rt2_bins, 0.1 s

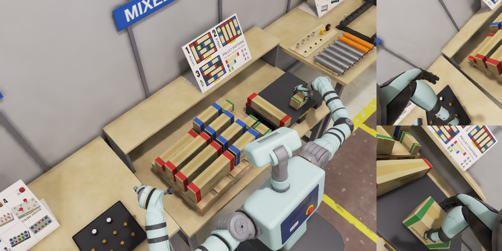R 420 -681 190, 0 -1 -100, 100 -2 0, 50, tips 14 8 104, 19 70 105, 4 71 105. L 396 404 494, 0 0 -100, -100 0 0, 81, tips 13 10 103, 18 -89 104, 3 -90 105. Base. Camera -188 565 1674, 50 -35 -80, -67 -74 -9

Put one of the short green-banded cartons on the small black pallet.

0 128 127 127 128 128 128 142 128 128 128 128 128 128 128 128 128 128 127 128 128 128 128 0 128 128 128 128 128 128 128 128 128 134 108 128
